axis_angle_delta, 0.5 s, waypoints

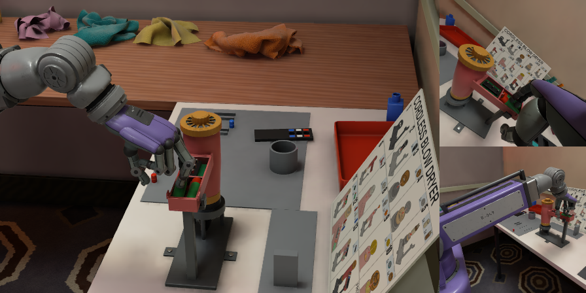R 647 19 194, 6 1 -100, 99 16 6, 45, tips 15 20 122, 24 80 123, 6 78 123, -8 32 78, -18 32 70. Base. Camera 1076 -865 795, -31 82 -49, 94 33 -4

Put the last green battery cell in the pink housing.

position: 0.0 0.2 1.1; rotation: -0.23 0.96 0.14 3.8; gripper: 2.8; thumb: 0.0 0.0 0.0; index: -0.1 -2.2 -0.2; middle: 0.0 -1.1 0.0; ring: 0.0 -0.1 -0.1; little: 0.0 0.0 0.1
base: 0.0 0.0 0.0
